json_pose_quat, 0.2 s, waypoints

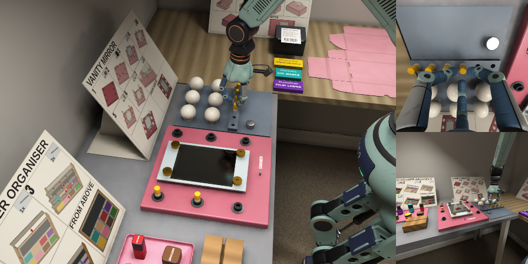R 446 -172 64, 0 0 -100, 50 86 0, 22, tips 0 -19 146, 17 10 146, -16 9 146. Base. Camera 407 822 841, 12 -72 -68, -99 -17 1
{"arm": {"position": [0.446, -0.172, 0.064], "rotation": [0.002, 0.260, 0.966, -0.001], "gripper": 0.022, "thumb": [0.000, -0.019, 0.146], "index": [0.017, 0.010, 0.146], "middle": [-0.016, 0.009, 0.146]}, "base": [0.000, 0.000, 0.000]}

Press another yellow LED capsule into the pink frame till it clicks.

{"arm": {"position": [0.446, -0.170, 0.045], "rotation": [0.001, 0.260, 0.965, -0.001], "middle": [-0.017, 0.009, 0.146]}}
